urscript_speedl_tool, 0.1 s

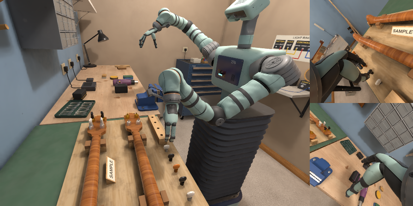R -36 65 1004, 0 100 0, -96 0 -27, 81, tips 13 -10 103, 18 89 104, 3 90 105. L 64 318 420, 0 100 1, -11 -1 99, 21, tips 13 -22 104, 20 -56 106, 6 -57 105. Base. Camera 423, 2 42 91, 100 -6 0

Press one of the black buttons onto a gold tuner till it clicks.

speedl(in_tool([0.000, 0.000, 0.000, 0.00, 0.00, 0.00]), a=5) # right
rq_move(0) # right
set_thumb([0.000, 0.000, 0.000]) # right
set_index([0.000, 0.000, 0.000]) # right
set_middle([0.000, 0.000, 0.000]) # right
speedl(in_tool([-0.039, -0.070, 0.016, 0.00, 0.02, -0.44]), a=5) # left
rq_move(187) # left
set_thumb([0.000, 0.000, 0.000]) # left
set_index([0.000, 0.000, 0.000]) # left
set_middle([0.000, 0.000, 0.000]) # left
set_base([0.000, 0.000, 0.00])
